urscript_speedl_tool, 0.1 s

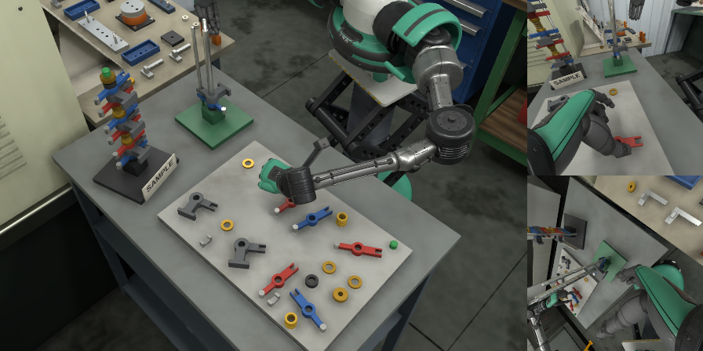R -140 832 1261, 51 17 -84, -42 90 -8, 96, tips 15 -12 123, 21 106 124, 4 106 125, -13 107 122, -28 104 102. L 49 990 796, 28 88 38, 80 1 -60, 54, tips 15 1 125, 15 -94 126, 7 -43 74, -10 -40 66, -22 -39 60. Base. Camera 1079, -1 77 63, 100 1 0

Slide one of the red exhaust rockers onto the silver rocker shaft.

speedl(in_tool([0.000, 0.000, 0.000, 0.00, 0.00, 0.00]), a=5) # right
rq_move(0) # right
set_thumb([0.000, 0.000, 0.000]) # right
set_index([0.000, 0.000, 0.000]) # right
set_middle([0.000, 0.000, 0.000]) # right
set_ring([0.000, 0.000, 0.000]) # right
set_little([0.000, 0.000, 0.000]) # right
speedl(in_tool([-0.037, 0.094, 0.001, -0.24, -0.02, 0.43]), a=5) # left
rq_move(111) # left
set_thumb([0.000, 0.000, 0.000]) # left
set_index([0.000, 0.000, 0.000]) # left
set_middle([0.000, 0.000, 0.000]) # left
set_ring([0.000, 0.000, 0.000]) # left
set_little([0.000, 0.000, 0.000]) # left
set_base([0.000, 0.000, 0.00])
